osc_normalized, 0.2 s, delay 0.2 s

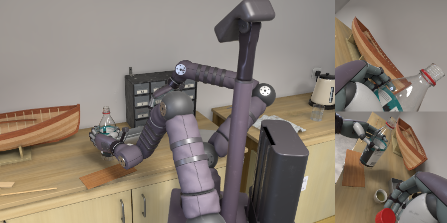R 255 -499 221, 0 0 -100, 99 11 0, 27, tips 15 20 139, 21 63 141, 4 62 140, -12 57 136, -27 60 121. L 478 -352 205, 15 -99 -2, -99 -14 -4, 61, tips 15 -4 140, 21 -80 141, 4 -80 140, -12 -80 136, -28 -80 120. Camera 115 851 806, 8 -92 -39, -100 -9 1

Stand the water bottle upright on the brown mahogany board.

[0.044, 0.031, 0.105, 0.004, -0.011, -0.022, 0.78, 0.000, 0.000, 0.000, 0.000, 0.000, 0.000, 0.000, 0.000, 0.000, 0.000, 0.000, 0.000, 0.000, 0.000, 0.000, -0.002, 0.036, -0.124, 0.002, -0.003, 0.016, 0.19, 0.000, 0.000, 0.000, 0.000, 0.000, 0.000, 0.000, 0.000, 0.000, 0.000, 0.000, 0.000, 0.000, 0.000, 0.000]
